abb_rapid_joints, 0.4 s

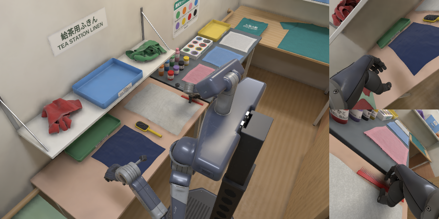R joints 87 58 -102 90 20 -87 104, 380 -515 -3, 0 0 -100, 0 -100 0, 16, tips 17 25 107, 17 68 108, 6 44 64, -10 41 59, -21 41 52. L joints 104 55 -74 129 67 -85 3, 350 330 186, 0 0 -100, -98 17 0, 42, tips 15 -19 124, 21 -75 125, 4 -75 125, -12 -76 122, -28 -77 110. Torso joints 629. Base. Camera -138 729 1279, 36 -59 -72, -85 -52 0
T_ROB_R: MoveAbsJ [87.2,57.6,-102.3,89.9,20.3,-87.1,103.8], vmax, fine, tool0;
T_ROB_R: g_MoveTo 15.7;
T_ROB_R: Set_thumb [17.1,25.1,106.6];
T_ROB_R: Set_index [17.5,67.7,108.0];
T_ROB_R: Set_middle [6.4,43.9,64.5];
T_ROB_R: Set_ring [-10.2,40.6,58.6];
T_ROB_R: Set_little [-21.5,40.6,52.4];
T_ROB_L: MoveAbsJ [104.5,55.1,-74.5,128.8,66.9,-85.1,2.7], vmax, fine, tool0;
T_ROB_L: g_MoveTo 41.7;
T_ROB_L: Set_thumb [15.3,-18.5,124.1];
T_ROB_L: Set_index [20.9,-75.2,125.3];
T_ROB_L: Set_middle [4.2,-75.3,124.8];
T_ROB_L: Set_ring [-12.4,-75.8,121.7];
T_ROB_L: Set_little [-27.6,-77.3,109.5];
Set_torso [629.1];
Set_base [0.0,0.0,0.0];

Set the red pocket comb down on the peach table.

T_ROB_R: MoveAbsJ [87.3,58.3,-101.2,91.2,20.9,-88.5,103.2], vmax, fine, tool0;
T_ROB_R: g_MoveTo 0.9;
T_ROB_R: Set_thumb [17.1,28.9,105.2];
T_ROB_R: Set_index [18.1,63.4,106.5];
T_ROB_R: Set_middle [6.4,44.9,64.8];
T_ROB_R: Set_ring [-10.1,41.4,57.8];
T_ROB_R: Set_little [-21.1,40.6,52.1];
T_ROB_L: MoveAbsJ [104.6,55.1,-74.5,128.9,66.9,-85.1,2.7], vmax, fine, tool0;
T_ROB_L: g_MoveTo 41.8;
T_ROB_L: Set_thumb [15.4,-18.2,124.1];
T_ROB_L: Set_index [20.9,-75.4,125.3];
T_ROB_L: Set_middle [4.1,-74.9,124.1];
T_ROB_L: Set_ring [-12.4,-76.4,121.6];
T_ROB_L: Set_little [-27.5,-77.9,109.5];
Set_base [0.1,0.0,0.0];
